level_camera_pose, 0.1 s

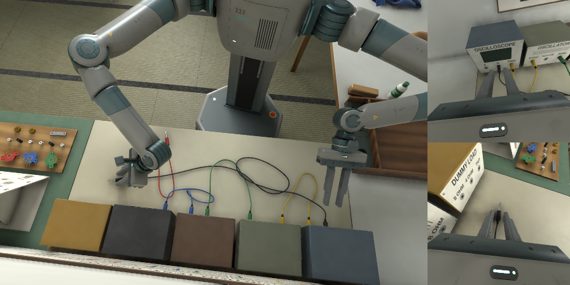R -329 904 262, -64 76 -6, -9 0 100, 28. L 380 814 162, -9 57 -82, -99 0 11, 28. Camera 925, 1 91 41, 100 -1 0
R418726315436576494491500600028 L595703291491557418401500511028

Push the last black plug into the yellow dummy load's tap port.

R418727315436576494491500600028
